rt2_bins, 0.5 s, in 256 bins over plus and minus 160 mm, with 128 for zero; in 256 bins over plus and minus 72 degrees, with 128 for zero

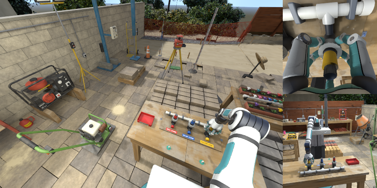R 693 -185 82, 0 0 -100, -86 -52 0, 51, tips 0 -33 146, 33 -11 146, 20 28 146, -19 27 146, -31 -10 146. Base. Camera 21 217 982, 67 28 -69, 39 -92 0

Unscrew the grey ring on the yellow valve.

0 128 128 129 128 127 225 197 128 125 130 131 127 131 131 131 132 125 132 132 123 127 132 128 128 128
